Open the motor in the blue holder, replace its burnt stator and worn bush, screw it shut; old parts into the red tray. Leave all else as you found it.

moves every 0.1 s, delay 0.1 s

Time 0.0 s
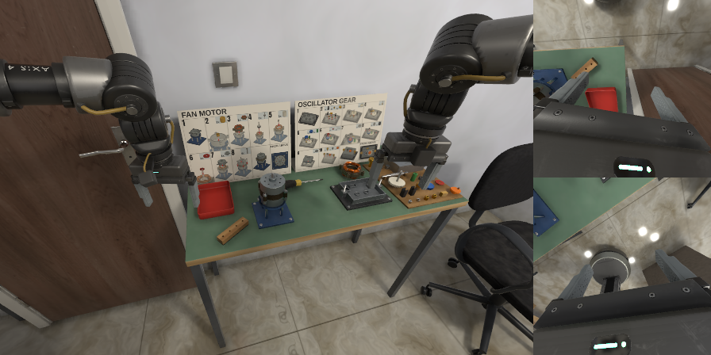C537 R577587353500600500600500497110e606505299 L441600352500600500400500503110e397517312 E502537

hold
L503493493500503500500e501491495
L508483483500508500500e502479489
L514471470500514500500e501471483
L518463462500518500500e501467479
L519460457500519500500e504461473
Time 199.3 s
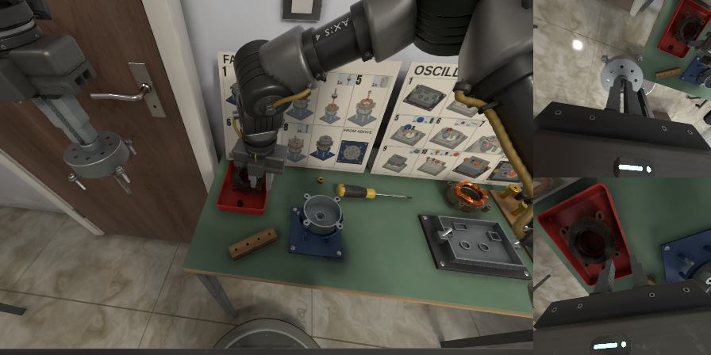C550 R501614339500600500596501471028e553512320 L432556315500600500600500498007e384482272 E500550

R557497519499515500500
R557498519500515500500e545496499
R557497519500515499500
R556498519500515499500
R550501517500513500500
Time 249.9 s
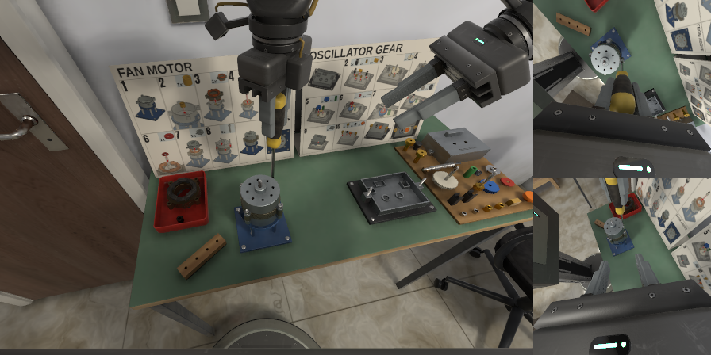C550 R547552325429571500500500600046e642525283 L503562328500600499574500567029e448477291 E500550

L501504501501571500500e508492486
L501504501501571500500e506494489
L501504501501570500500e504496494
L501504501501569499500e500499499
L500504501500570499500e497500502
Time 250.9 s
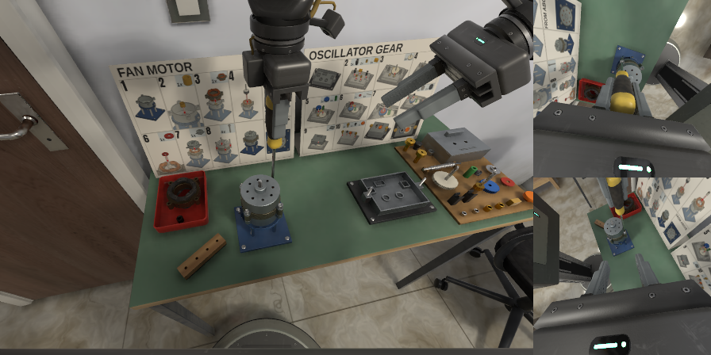C550 R547552325429571500500500600046e642525283 L503562327499600500506500400029e450474286 E500550

L500504500500570499500e497501503
L500501500499570499500e498501502
L500499501499563499500e498500501
L500497500499521499500
L500496500500473499500
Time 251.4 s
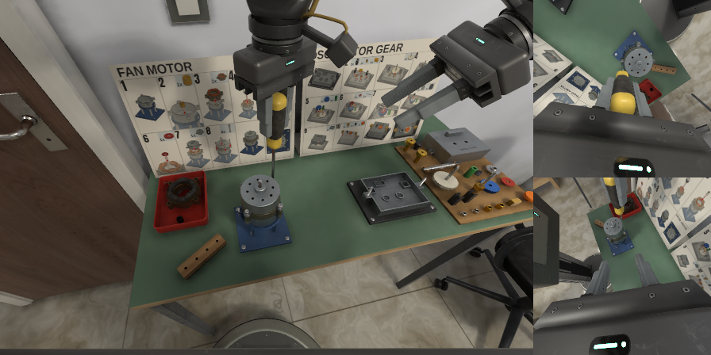C550 R547552325429571500500500600046e642524283 L503561327500600500423500436029e450474286 E500550

L501497499500440500500
L500499500500432500500
L500500500500431500500
L500500501500431500500
L500500500500431500500
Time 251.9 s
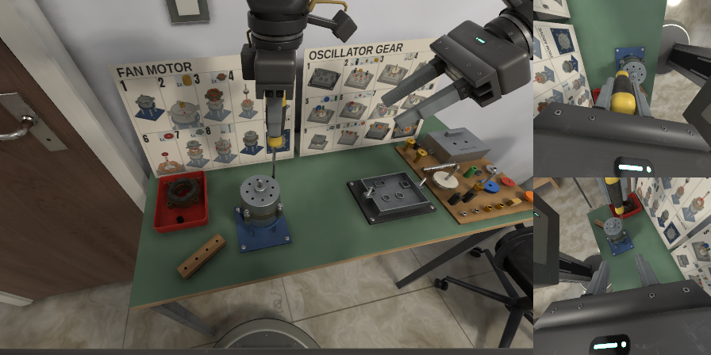C550 R547552325429571500500500600046e642524283 L503561327501600500516500401029e446478293 E500550

L500499500500431501500
L500500500500431501500
L500500500500431500500e500507509
L500500500500431500500
L500500500500431500500
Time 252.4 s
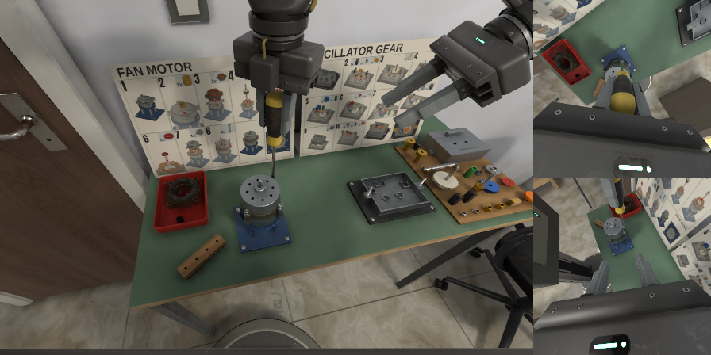C550 R547552325429571500500500600046e642524283 L503561327500600500596500472029e445483298 E500550

L500500500500431500500e501505505
L500500500500431500500e501501501
L500499500500431501500e501499498
L499499499500431500500e501500500
L499500500500431500500e500500500
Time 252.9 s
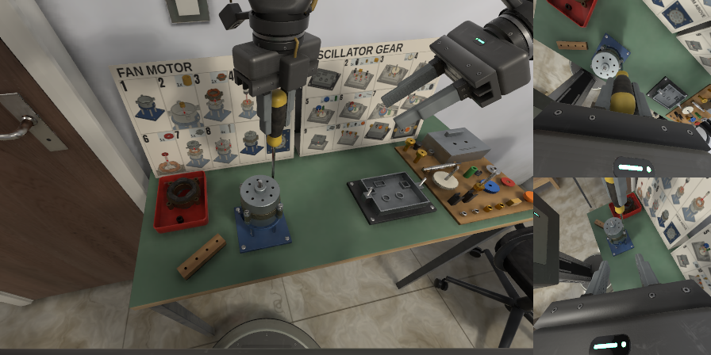C550 R547552325429571500500500600046e642525283 L503561328500600500567500575029e445484300 E500550

L499500500500431500500e499499499
L499500500500431500500e500499499
L499500499500431500500e499500500
L500503499500432500500e499502502
L500507500500435500500e498505505
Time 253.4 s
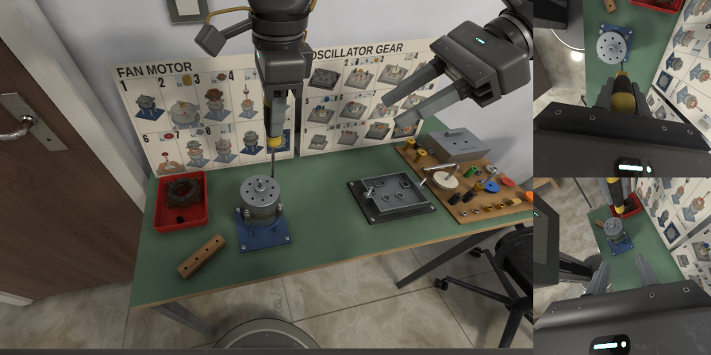C550 R547552325429571500500500600046e642525283 L503561327500600500462500593029e445484300 E500550

L499506500500456500500e498505505
L499505500500479500500e498504504
hold
hold
hold
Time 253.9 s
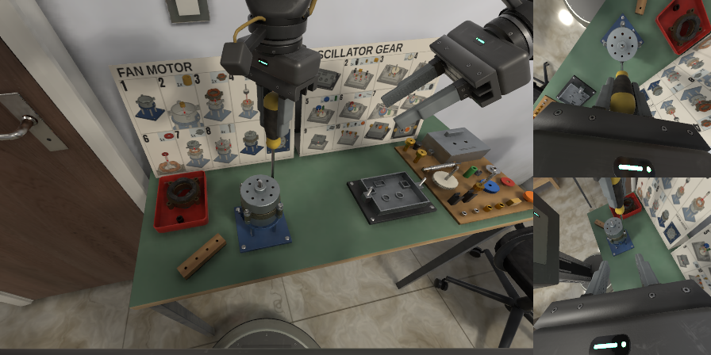C550 R547552325429571500500500600046e642524283 L503562328500600500429500570029e444485301 E500550

L500504500499526500500
L500504500499551500500
L500504500500568500500e504490489
L500504500500570500500e505488486
L500504500500571501500
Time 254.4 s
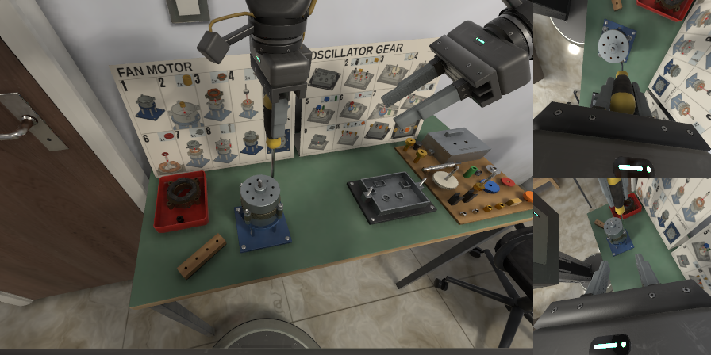C550 R547552325429571500500500600046e642525283 L503562328500600500493500600029e445482297 E500550

L500504501500571501500
L500504501500571501500
L500504501500570500500e507490486
L500504501501570500500
L500504500501571500500
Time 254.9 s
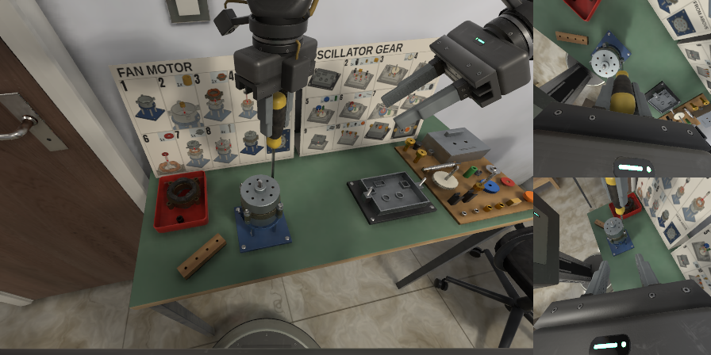C550 R547552325429571500500500600046e642525283 L503562328500600499587500549029e448477291 E500550

L501504501501571500500
L501504501501570500500
L501504501501571500500e502498496
L500504500501570499500e499500499
L500504501500571499500e497501503
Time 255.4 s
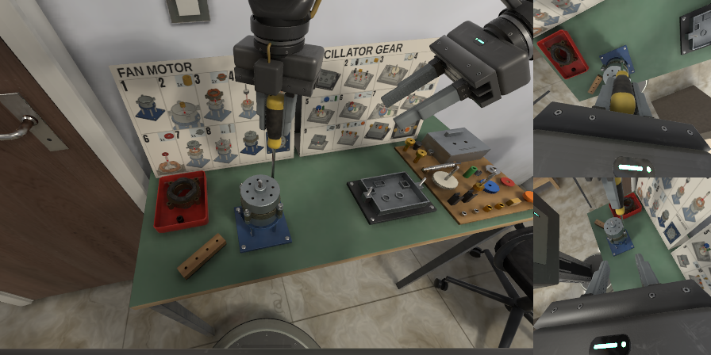C550 R547552325429571500500500600046e642525283 L503562327499600500582501442029e451474286 E500550

L500504501500570499500e497501503
L500504501500571499500e498501502
L500504500500571499500e498501502
L500504500500571499500e497501503
L500504500500571499500e498501502
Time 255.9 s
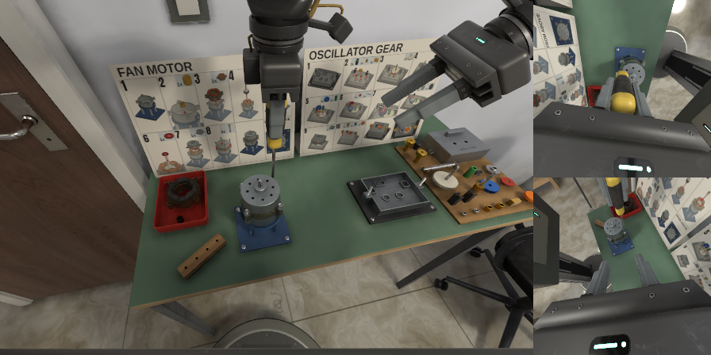C550 R547552325429571500500500600046e642524283 L503562327500600500484500401029e450474286 E500550

L500501500499571499500e499500501
L500499500499562499500e497501502
L500497500500521500500
L500496500500474499500
L500497500500441499500
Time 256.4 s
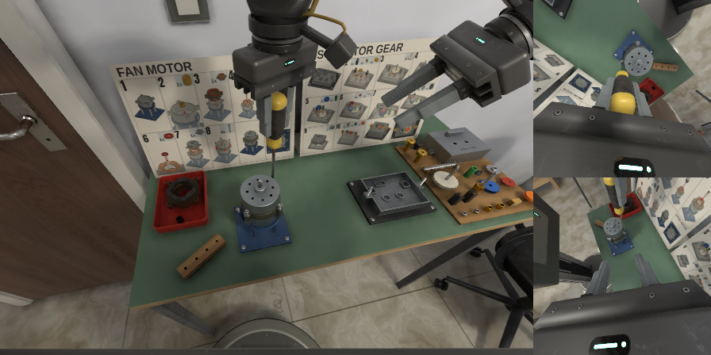C550 R547552325429571500500500600046e642524283 L503561327500600500433500426029e449475287 E500550

L500499500500432500500
L500500500500431500500
L501500500500431500500
L500500500500431500500
L500500500500431500500
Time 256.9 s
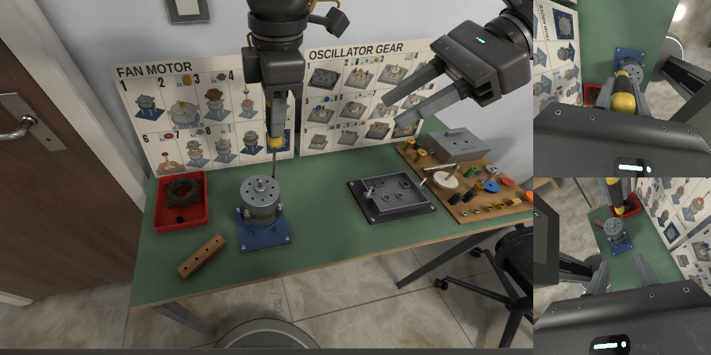C550 R547552325429571500500500600046e642524283 L503561327501600500537500407029e445480295 E500550

L499499500500431500500
L500499500500431501500e500508509
L500500500500431501500
L501500500500431501500e502505505
L500500500500431500500e500504504
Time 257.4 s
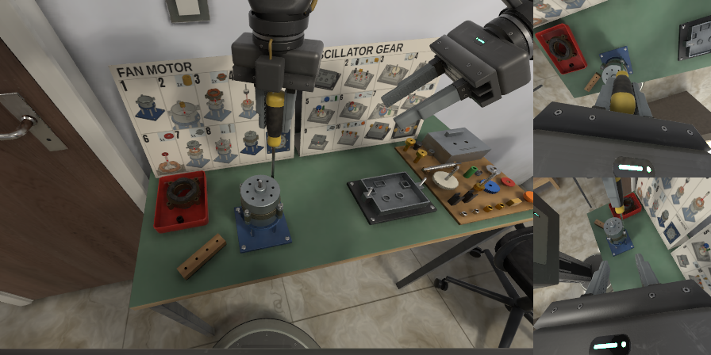C550 R547552325429571500500500600046e642524283 L503561327500600500600500494029e445484300 E500550

L500500500500431500500e500499499
L499500500500431500500e499501501
L500500499500431500500e500499499
L500499500500431500500e499500500
L500499500500431500500e500500500
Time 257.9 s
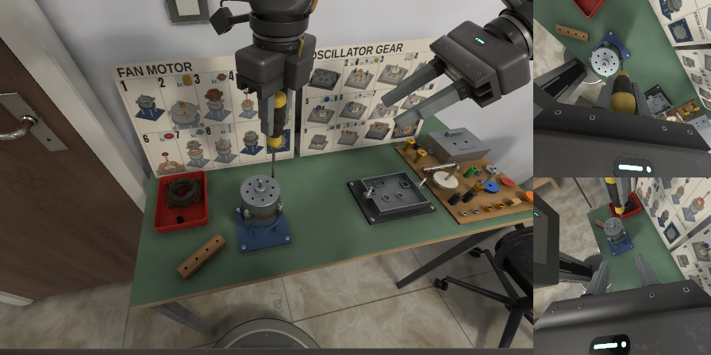C550 R547552325429571500500500600046e642524283 L503561327500600500549500587029e445484300 E500550

L499499500500431500500e500499499
L499501500500431500500e499500500
L499504500500430500500e498502502
L499507499500435500500e497507508
L500506499500455500500e498507507
